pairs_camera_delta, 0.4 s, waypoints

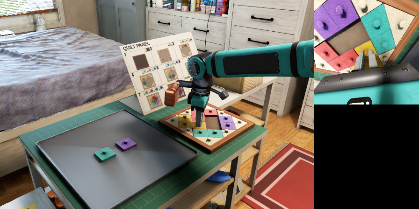R 158 66 1024, 1 89 45, -33 43 -84, 13. Camera 1411, -1 -89 -45

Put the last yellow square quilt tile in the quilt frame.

position x=+0 y=+0 z=+0 rotation rx=+0.0 ry=+0.0 rz=+0.1 grip=+17
